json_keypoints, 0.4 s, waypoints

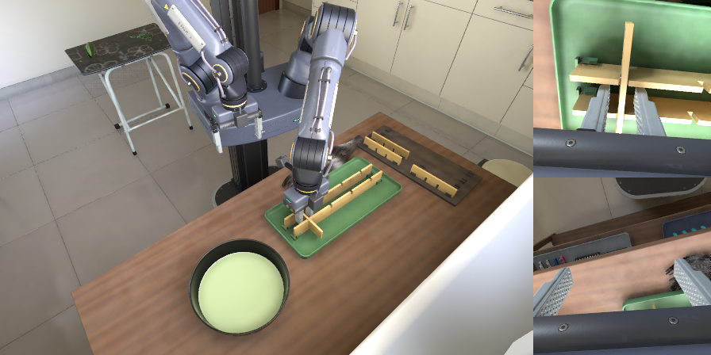R 279 -201 163, 0 0 -100, 0 100 0, 110. L 517 -130 43, 0 0 -100, -16 99 0, 26. Base. Camera 946 -443 748, -62 30 -72, 47 88 -4
{"right": {"points": [279.2, -200.8, 282.5, 279.0, -265.7, 162.5, 279.0, -135.7, 162.6]}, "left": {"points": [517.3, -130.0, 163.0, 513.4, -107.2, 43.0, 520.6, -152.7, 42.9]}, "base": [0.0, 0.0, 0.000]}

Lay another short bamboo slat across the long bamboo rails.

{"right": {"points": [279.3, -199.9, 283.2, 279.2, -264.9, 163.2, 279.2, -134.9, 163.2]}, "left": {"points": [522.1, -85.0, 205.4, 518.2, -62.3, 85.4, 525.4, -107.8, 85.4]}, "base": [0.4, -0.2, 0.000]}
